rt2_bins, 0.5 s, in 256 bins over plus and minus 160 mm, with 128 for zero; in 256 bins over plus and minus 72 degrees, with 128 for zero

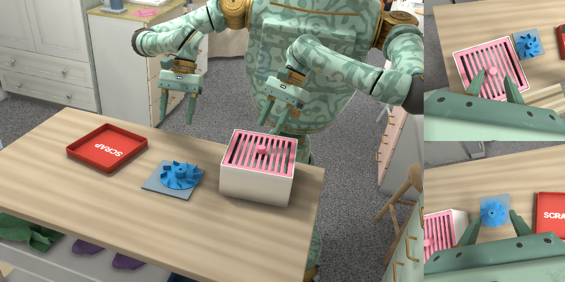R 464 -260 181, 50 4 -86, 8 -100 0, 64. L 396 -16 176, 46 -24 -86, -47 -88 0, 44. Base. Camera 1261 98 693, -79 -25 -56, -32 95 3

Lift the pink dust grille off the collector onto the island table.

0 128 128 128 128 128 128 107 133 125 115 128 128 129 153 128 128 128
